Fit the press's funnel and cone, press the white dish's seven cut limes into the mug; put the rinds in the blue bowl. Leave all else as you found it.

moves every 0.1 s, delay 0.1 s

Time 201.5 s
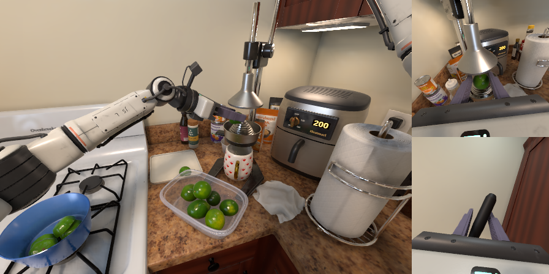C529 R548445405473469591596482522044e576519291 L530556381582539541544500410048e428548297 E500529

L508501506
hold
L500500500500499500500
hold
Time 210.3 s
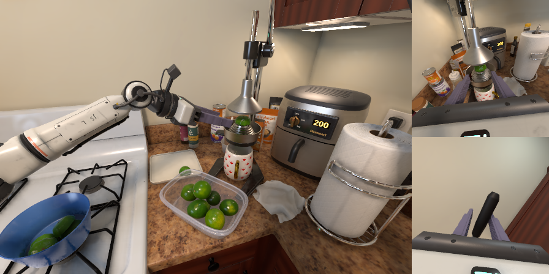C529 R533448384465478591587456523045e586524290 L515557374582539542546500411064e411550292 E500529

R529494541500501516500 L524504512
R525498535501500513500 L533506517
R519500526501500510500 L535507518
R511500513 L530506515
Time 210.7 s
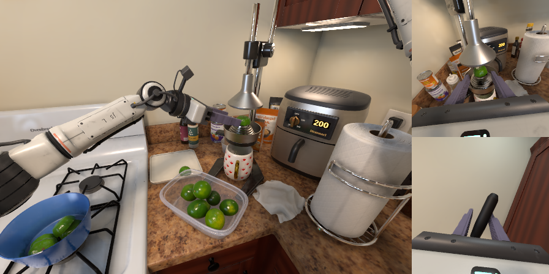C529 R545445402471471591594477523045e578520291 L525558379582539541545500411064e422550296 E500529

R503498503501501502500 L522503511
R501499501500501501500 L511501506
L504501502
hold
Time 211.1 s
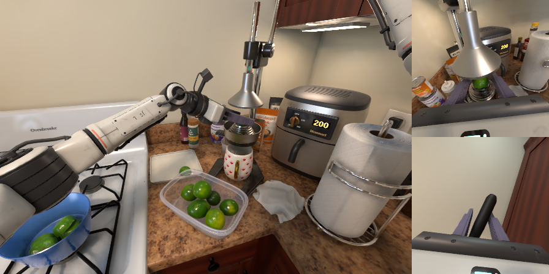C529 R548445405473469591596482523045e576519291 L535560384582539541545500411064e435550298 E500529

hold
L499500500500500500497
hold
R500500500
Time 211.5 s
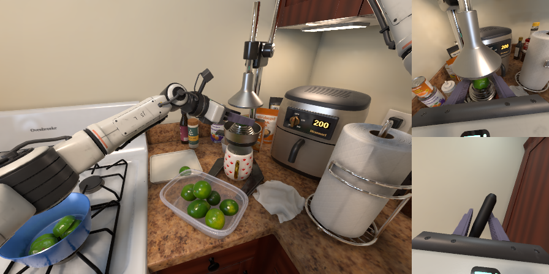C529 R548445405473469591596482523045e576519291 L535560384582539542545500411064e435550298 E500529

hold
L500500500500500500497
hold
L500501500500500500497
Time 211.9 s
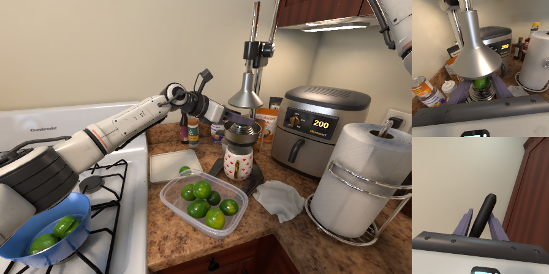C529 R548445405473469591596482523045e576519291 L535560384582539542545500411058e435550298 E500529

hold
L500500500500500500497
hold
L500500500500500500497
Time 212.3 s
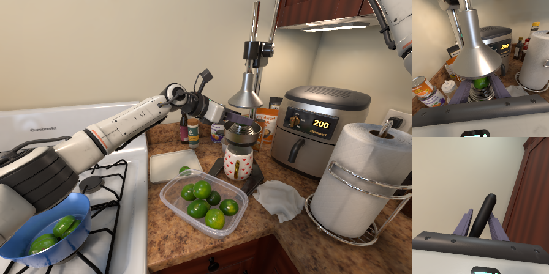C529 R548445405473469591596482523045e576519291 L535560384582539542545500411052e435550298 E500529

hold
L501500500500500500497
hold
L499499499
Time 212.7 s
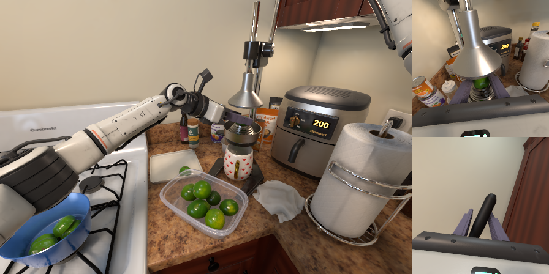C529 R548445405473469591596482522045e576519291 L535560384582539542545500411049e435550298 E500529

L489492495
L478486490
L465488483
L457494477e448498488
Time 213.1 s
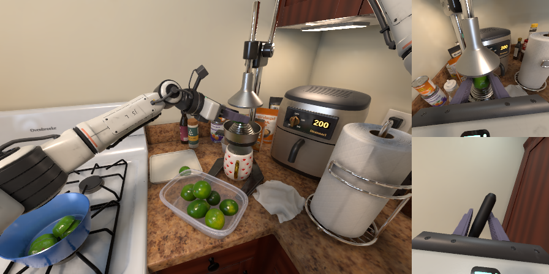C529 R548445405473469591596482523045e576519291 L530557382582539542546500411049e429549297 E500529

L453500475499499502500e446496483
L453502475498497503500e450496479
L453506474497496504500
L453509473496495504500
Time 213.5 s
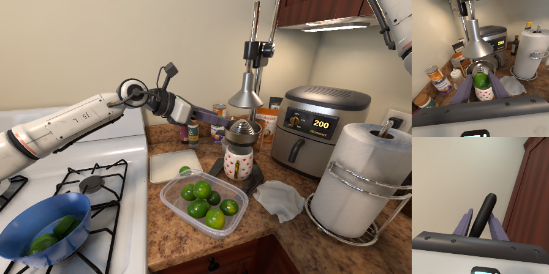C529 R548445405473469591596482523045e576519291 L508556370579542545549500413049e401547287 E500529

L454512472496495504500
L455512472496496504500
L455512473496496504500
L455512472496496504500
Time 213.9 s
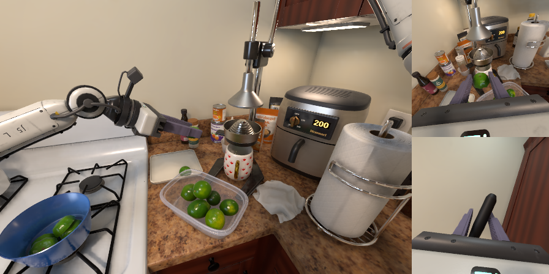C529 R548445405473469591596482523045e576519291 L490561360574548548555499416049e387547277 E500529

L455512472497496504500
L455512472497496504500
L455511471497496503500
L455511471497496503500
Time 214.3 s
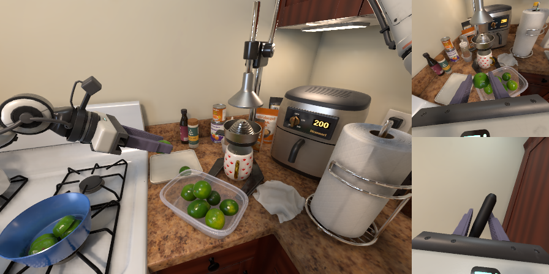C529 R548445405473469591596482523045e576519291 L470566347567554550561499421049e374547261 E500529

L455510471497496504500
L455509471497497504500
L455509471496497503500
L454509472496496503500
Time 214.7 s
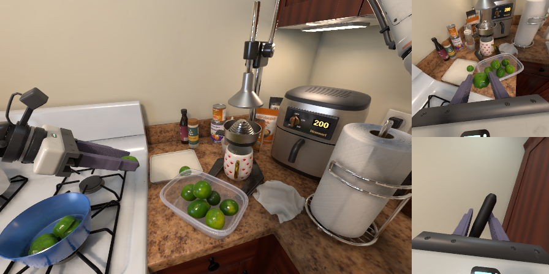C529 R548445405473469591596482523045e576519291 L450570334561559552566499425049e365547241 E500529

L454509471497496503500
L455508471497496503500
L455508471497496504500
L455510472497495504500e503499456
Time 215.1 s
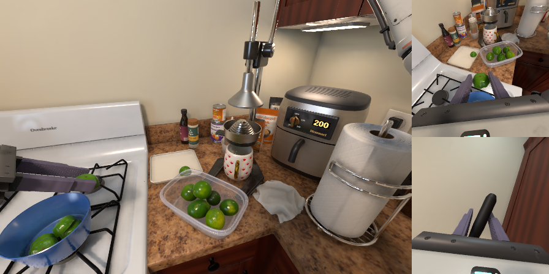C529 R548445405473469591596482523045e576519291 L430574322555564553571498429049e362545219 E500529

L456515473496494505500
L460520476496494505500
L476531488496495504500
L493539499
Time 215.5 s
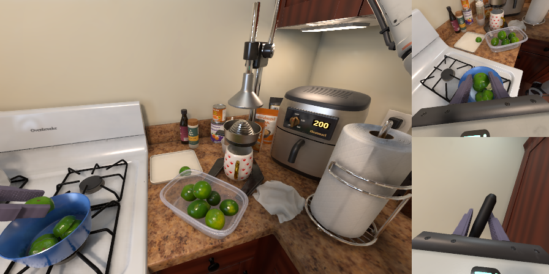C529 R548445405473469591596482523045e576519291 L411580310546570555576500436049e365545200 E500529

L501536504499499501500
L502527504
L501515502
hold
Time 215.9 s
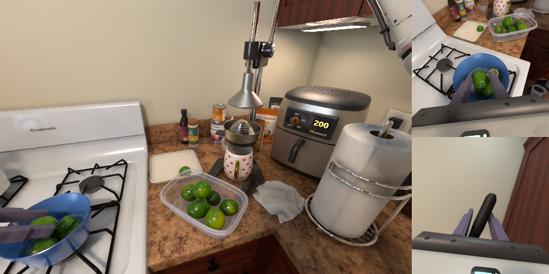C529 R548446405473469591596482522045e576519291 L410595310544572554578500437049e365543200 E500529

hold
hold
hold
L501500500500500500506
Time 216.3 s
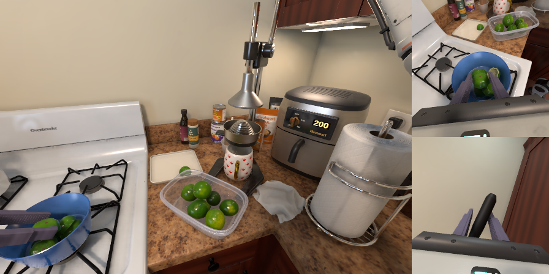C529 R548445405473469591596482522045e576519291 L410596310543572554578500438049e365543200 E500529

hold
hold
hold
L499497499
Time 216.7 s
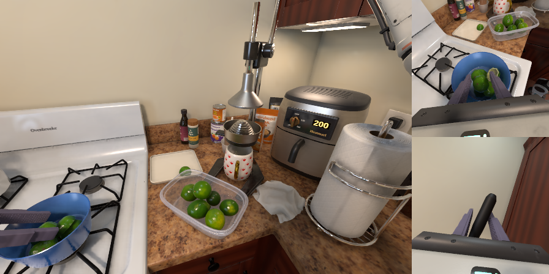C529 R548445405473469591596482522045e576519291 L410596310543572554578500438055e365543200 E500529

L498485497
L498473497
L507469505500499500500
L518472517499497500500
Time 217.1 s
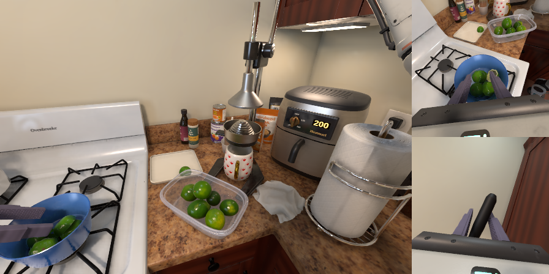C529 R548445405473469591596482523045e576519291 L409590310543572554578500438055e365543199 E500529

L529481527499495500500
L535491532499493500500
L538496533500492500500
L538497533500491500500
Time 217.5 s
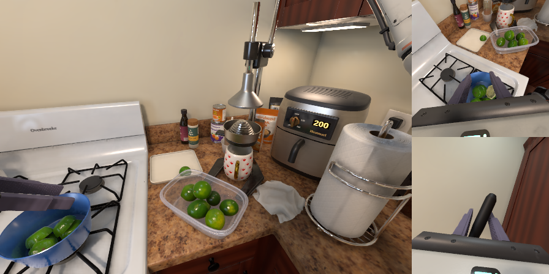C529 R548445405473469591596482522045e576519291 L421582320539573556582499443055e363544215 E500529

L538497533500491500500
L538498533500490500500e512504562
L539499532500489500500e518500562
L539500531500489500500
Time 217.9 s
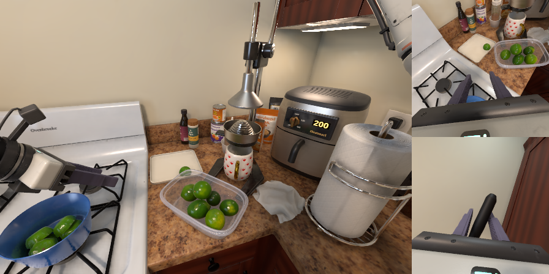C529 R548446405473469591596482522045e577519291 L438581334531574560589500455055e366548242 E500529

L538502531499488500500
L537503532499487500500
L537506532500486500500
L537509532500485500500
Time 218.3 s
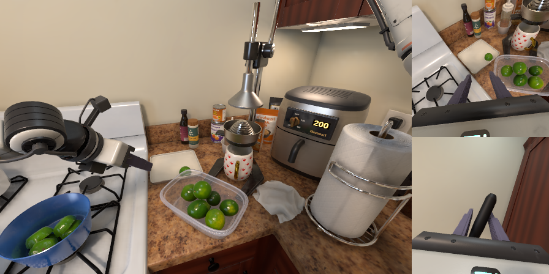C529 R548445405473469591596482522045e577519291 L455581349519575564596499472055e379548268 E500529

L535513532500484500500
L532517532499483500500
L528522531499483500500e552503530
L524527529500483500500e552506524
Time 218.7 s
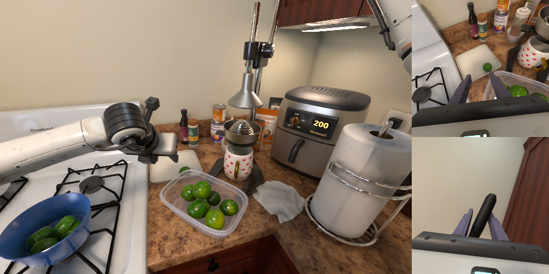C529 R548446405473469591596482522045e576519291 L470587363503576565600500496055e401549287 E500529

L519532528500483500500e549509518
L515536526499483500500e548512513
L510532522499486500500e541514508
L506525516500490500500e530511504
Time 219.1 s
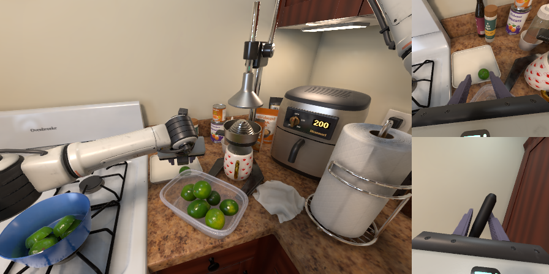C529 R548445405473469591596482522045e576519291 L479600375485576563597500522055e424552296 E500529

L502516508500494500500
hold
hold
hold
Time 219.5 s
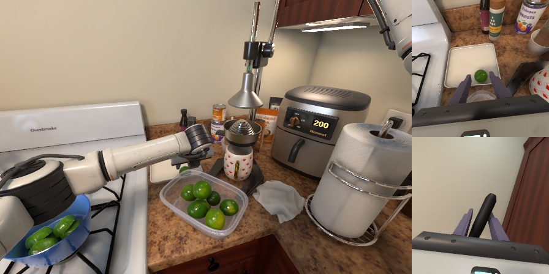C529 R548445405473469591596482522045e576519291 L481606380478577561595501533055e433555297 E500529

hold
hold
L499509505500500499505
L497517510
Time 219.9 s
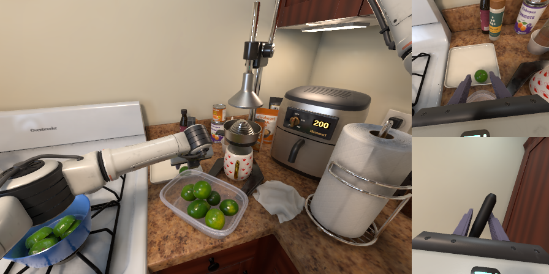C529 R548445405473469591596482522045e576519291 L481607380479577561595501532055e433555297 E500529

L496520511
L496518511
L496515510
L497512508
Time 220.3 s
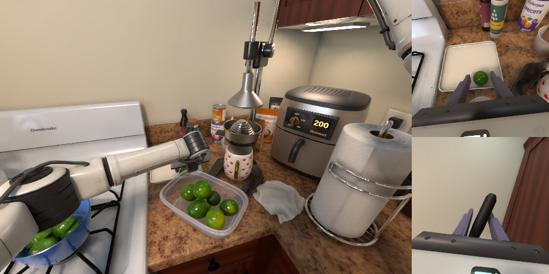C529 R548445405473469591596482522045e576519291 L479614384479577561595500532060e434559297 E500529

L499507505
hold
hold
hold
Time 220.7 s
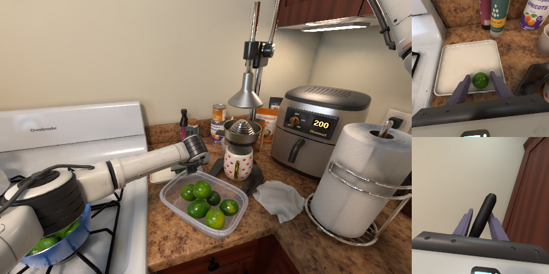C529 R548445405473469591596482522045e576519291 L479618387479577561595500532060e436561297 E500529

L499500500500500500497
hold
hold
L500500500500500500497
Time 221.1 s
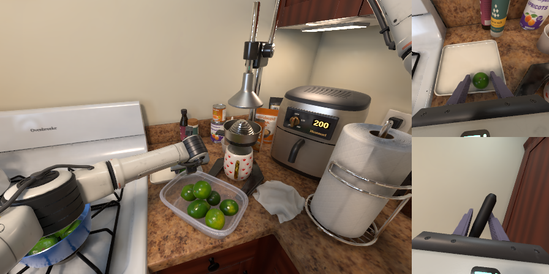C529 R548445405473469591596482523045e576519291 L478618387479577561595500532057e436561297 E500529

hold
L500500500500500500497
hold
L500500500500500500497
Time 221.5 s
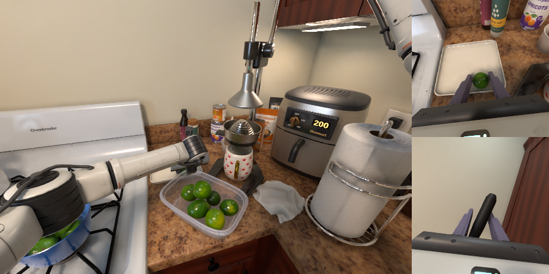C529 R548445405473469591596482523045e576519291 L478618387479577561595500532051e436561297 E500529

hold
L500500500500500500497
hold
hold
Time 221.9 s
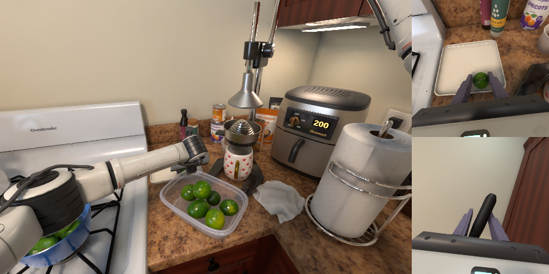C529 R548445405473469591596482523045e576519291 L478618387479577561595500532046e436561297 E500529

L501491499500501500497
L502476497501502500500
L502468498502506500500
L503470502504512499500
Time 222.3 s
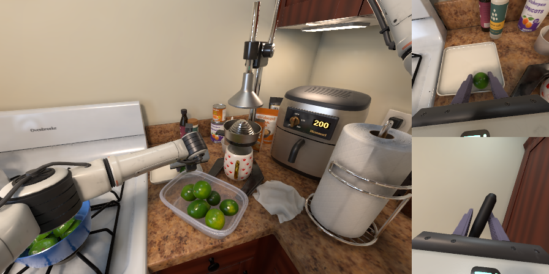C529 R548445405473469591596482523045e576519291 L479613386480576562595500531045e434558297 E500529

L503475505505516498500
L504479506506518497500
L506480506506518497500
L507481505506518498500
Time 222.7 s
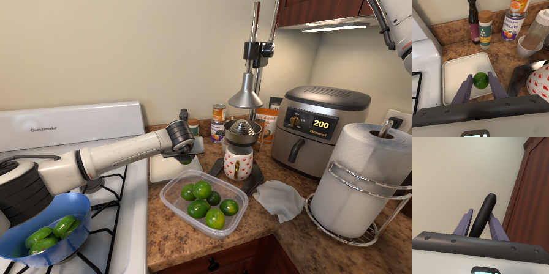C529 R548445405473469591596482523045e576519291 L480601387497572570600496509045e422555295 E500529

L508480504506518498500
L508480503506518497500
L509480501506518497500
L511480499506518497500
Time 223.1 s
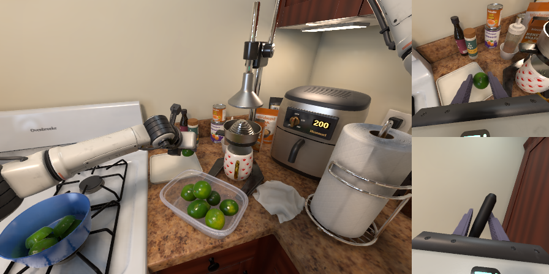C529 R548445405473469591596482523045e576519291 L484593389519565574598493481045e412554292 E500529

L513478497506518497500
L515477495505518497500
L516474492505518497500
L518473489506518497500
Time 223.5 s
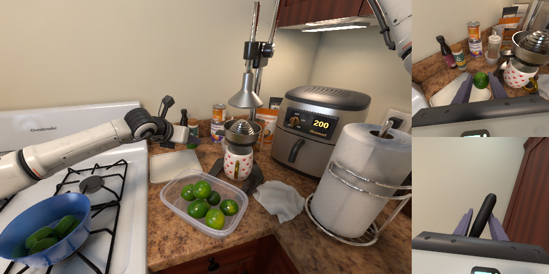C529 R548445405473469591596482523045e576519291 L489583388542557570588491454045e406553290 E500529

L520471487506518497500
L522470484506518497500
L525467482506518497500
L528467481506518497500
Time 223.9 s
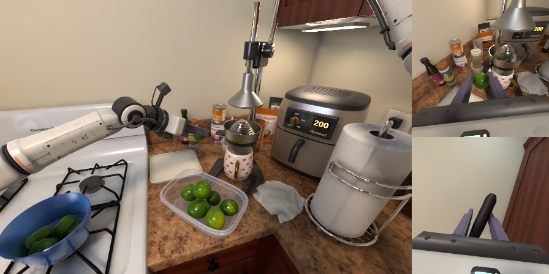C529 R548445405473469591596482523045e576519291 L498570382563549561572493431045e404552289 E500529

L532468483507518498500
L535472487507517498500
L538481497505513498500
L539493510503507499500
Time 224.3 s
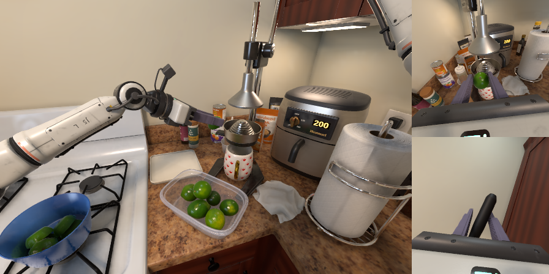C529 R548445405473469591596482522045e576519291 L512556375579541546551498414045e410552292 E500529

L538500517
L535502517501500500500
L528503515
L520503512
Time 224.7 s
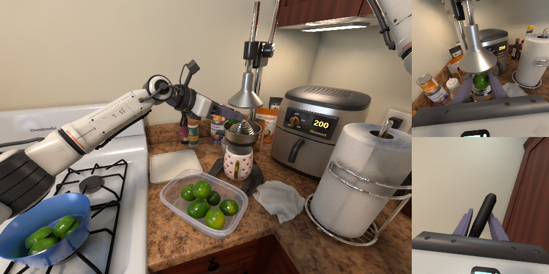C529 R548445405473469591596482522045e576519291 L528555380582539541545500411045e427550297 E500529

L512503508
L505501503500500500500
hold
hold
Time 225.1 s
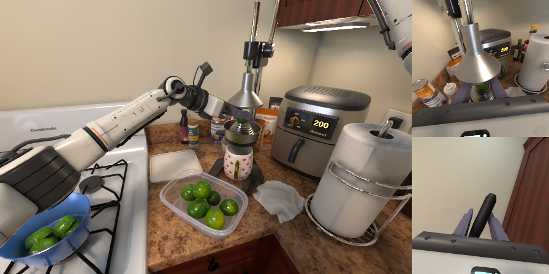C529 R548445405473469591596482522045e576519291 L535556384582539541545500411045e436549298 E500529

hold
L500501501500500500519
hold
hold
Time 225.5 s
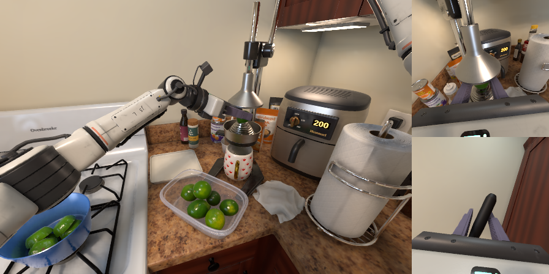C529 R548445405473469591596482523045e576519291 L534556384582539541545500411045e436549298 E500529

hold
hold
hold
L494499497
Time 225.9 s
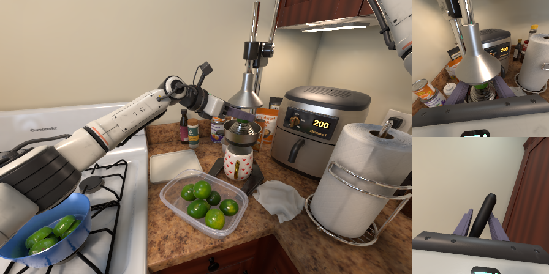C529 R548445405473469591596482523045e576519291 L535556384582539541545500411064e436549298 E500529

L484498492
L473499487
L467501483
L467502482500500500500
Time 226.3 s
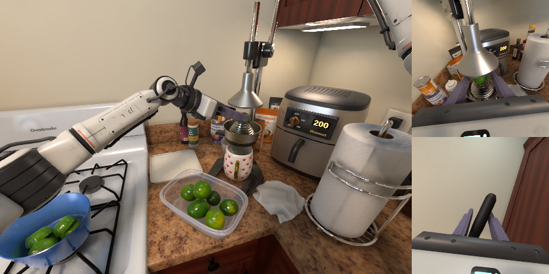C529 R548445405473469591596482523045e576519291 L528556381582539542545500411064e427551297 E500529

L471503484
L480503489
hold
L499501499
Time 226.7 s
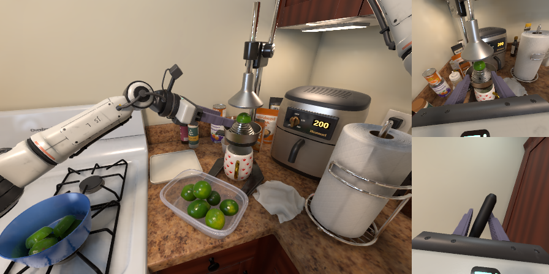C529 R548445405473469591596482523045e576519291 L516557374582539542546500411064e413554293 E500529

hold
hold
hold
R491499488500500496500
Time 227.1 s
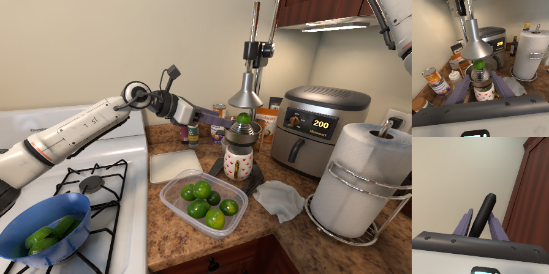C529 R548445405473469591596482523045e576519291 L515557374582539542545500411064e412554292 E500529

R481499475500500491500
R474500464500500487500
R468503458501500485500
R466508456501499483500
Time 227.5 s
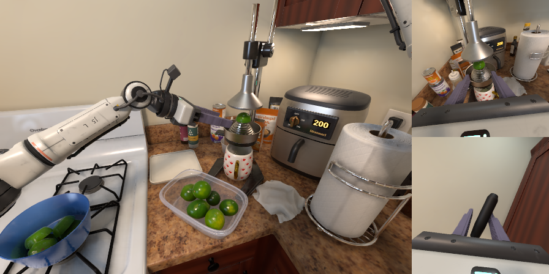C529 R542445396470473591593471522045e581522291 L515557374582539542545500411064e412554292 E500529

R467513457501499483500
R468519459502499482500
R468523461502499481500
R470527464502498481500
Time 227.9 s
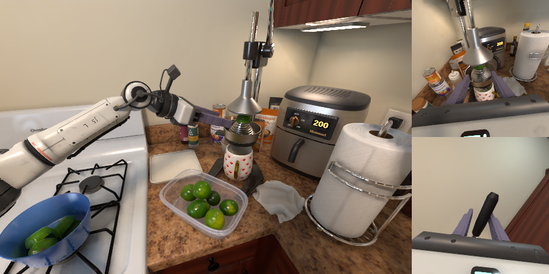C529 R528451375463479591581445520045e591526289 L515557374582539542545500411064e412554293 E500529

R472530466503498481500
R474533470503498481500
R476534473503498482500
R478536476503498481500
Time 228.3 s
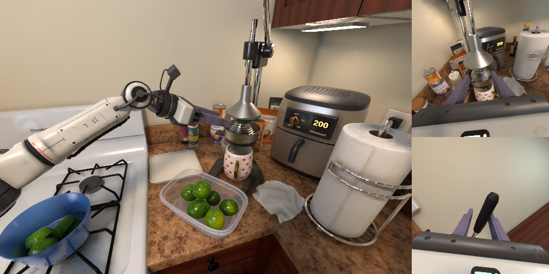C529 R519462362458485590566427518045e596528287 L515557374582539542545500411064e412554293 E500529

R480538478503498481500
R483540481504497482500
R485540483504497482500
R487541486504498481500
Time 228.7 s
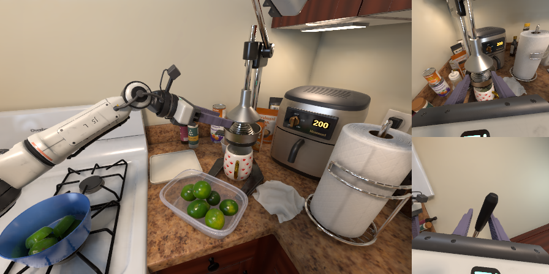C529 R512477351453490588544411514045e601531285 L515557374582539542545500411064e412554293 E500529

R489542488505497482500e513507492
R491542490505497482500
R494542492505497482500
R496542494505497483500
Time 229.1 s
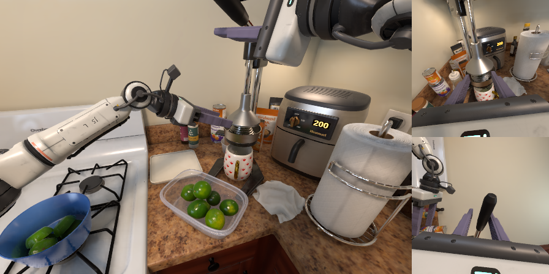C529 R508494345448496585519402507045e607535282 L515557374582539542545500411064e412554293 E500529

R497539496505497485500
R499534498504497487500
R499539498502497487500
R500537500503497488500
